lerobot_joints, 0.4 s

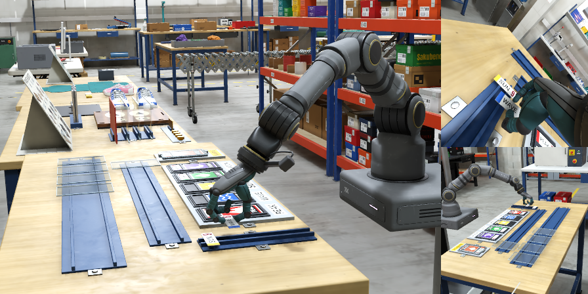R joints -36 45 1 73 -37 37 61, 569 306 23, 0 0 -100, 100 0 0, 10, tips 14 22 91, 15 52 92, 5 36 61. Torso joints 499. Base. Camera 849 1494 423, -21 -96 -20, -97 22 -2
{"j1.pos": -35.5, "j2.pos": 44.6, "j3.pos": 0.6, "j4.pos": 72.8, "j5.pos": -36.5, "j6.pos": 37.1, "j7.pos": 60.6, "grip.pos": 12, "thumb_x.pos": 14.1, "thumb_y.pos": 21.7, "thumb_z.pos": 91.1, "index_x.pos": 14.8, "index_y.pos": 51.9, "index_z.pos": 92.1, "middle_x.pos": 5.3, "middle_y.pos": 36.1, "middle_z.pos": 60.8, "t1.pos": 499.1, "forward.pos": 0.0, "left.pos": 0.0, "turn_left.pos": 0.0}

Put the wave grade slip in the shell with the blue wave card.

{"j1.pos": -26.0, "j2.pos": 33.6, "j3.pos": -0.3, "j4.pos": 89.1, "j5.pos": -36.0, "j6.pos": 28.4, "j7.pos": 53.1, "grip.pos": 9, "thumb_x.pos": 13.9, "thumb_y.pos": 23.2, "thumb_z.pos": 89.6, "index_x.pos": 14.8, "index_y.pos": 49.7, "index_z.pos": 91.1, "middle_x.pos": 5.2, "middle_y.pos": 36.1, "middle_z.pos": 61.4, "t1.pos": 499.0, "forward.pos": -0.1, "left.pos": 0.0, "turn_left.pos": 0.0}
